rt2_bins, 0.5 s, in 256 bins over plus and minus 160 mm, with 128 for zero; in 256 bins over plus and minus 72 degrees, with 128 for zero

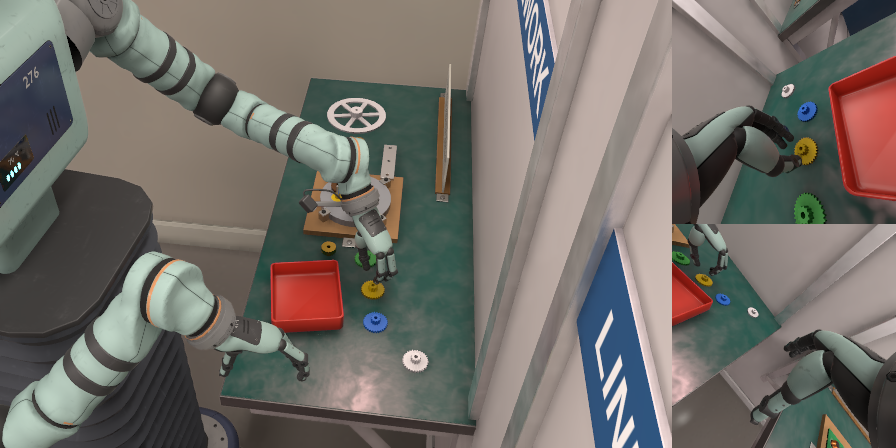R 408 -115 163, 0 0 -100, 96 26 0, 81, tips 13 -10 103, 18 89 104, 3 90 105. L 499 194 44, 1 0 -100, -79 61 -1, 20, tips 13 -23 104, 20 -56 106, 5 -55 105. Base. Camera 614 -592 928, -16 70 -70, 97 23 1

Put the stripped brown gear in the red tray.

0 128 128 128 128 128 128 0 128 128 128 128 128 128 128 128 128 95 194 174 128 128 160 190 128 128 128 128 128 128 128 127 128 128 128 128
